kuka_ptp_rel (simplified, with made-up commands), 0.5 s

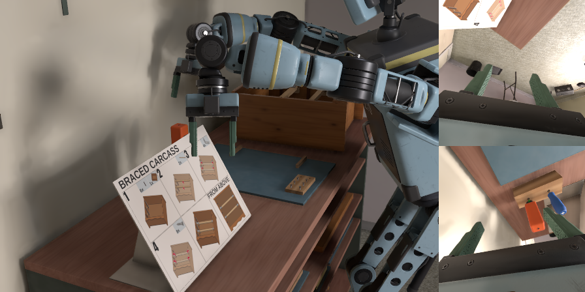R joints 131 10 -120 43 -47 71 153, 686 -101 279, 21 29 -94, -80 60 1, 110. L joints 136 41 -112 50 -94 101 -90, 593 524 334, 1 36 -93, -100 4 1, 70. Torso joints 465. Base. Camera 567 1564 750, 1 -93 -36, -100 0 -2

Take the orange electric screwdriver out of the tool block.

R: PTP_REL {A1 0.05, A2 0.31, A3 0.01, A4 0.31, A5 0.01, A6 -0.11, A7 -0.05}
L: PTP_REL {A1 0.12, A2 -0.04, A3 0.00, A4 0.32, A5 -0.01, A6 0.15, A7 0.30}
SET_base({forward 19.3, left 47.2, turn_left 8.76})
